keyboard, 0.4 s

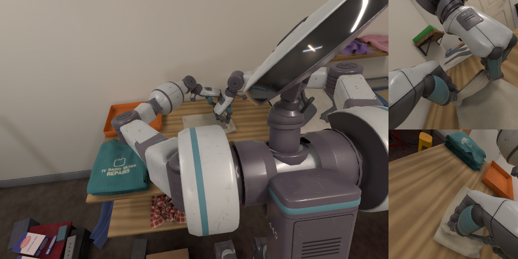R 138 797 858, 29 96 6, -93 29 -20, 0, tips 17 51 153, 30 56 153, 4 64 154. L 96 794 993, 28 96 7, -94 29 -20, 0, tips 20 -52 153, 31 -63 155, 5 -61 153. Base. Camera 1660, -5 71 71, 100 6 0

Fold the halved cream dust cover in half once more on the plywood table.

R> a36 f1 s4 i1 l3 L> a36 f2 s6 l4
